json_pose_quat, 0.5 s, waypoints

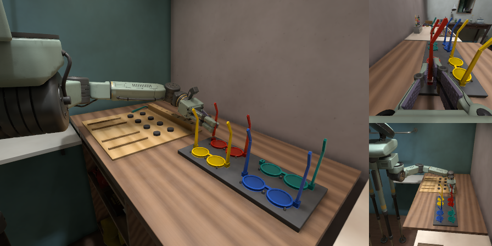R 719 -12 876, -2 -96 -28, -100 1 1, 10. Base. Camera 207 -403 1135, 64 67 -37, 73 -68 3
{"arm": {"position": [0.719, -0.012, 0.876], "rotation": [0.429, 0.564, -0.568, 0.418], "gripper": 0.010}, "base": [0.000, 0.000, 0.000]}

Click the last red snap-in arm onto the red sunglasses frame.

{"arm": {"position": [0.719, -0.012, 0.883], "gripper": 0.000}}
